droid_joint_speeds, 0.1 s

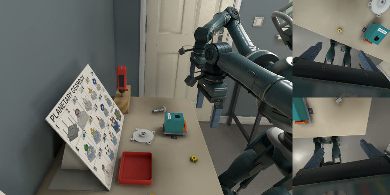R joints -10 128 29 126 -51 79 -134, 322 -264 179, 0 0 -100, 0 -100 0, 110. L joints 112 24 -88 97 -68 98 -105, 413 57 194, 0 0 -100, 0 -100 0, 110. Torso joints 314. Base. Camera 726 628 576, -16 -87 -47, -99 16 3

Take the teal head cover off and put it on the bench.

[0.02, 0.01, 0.01, 0.02, 0.01, 0.00, 0.02, 0.00, 0.01, 0.03, 0.01, 0.04, 0.01, 0.00, 0.01, 0.00, 0.000, 0.206, -0.140, -0.16]
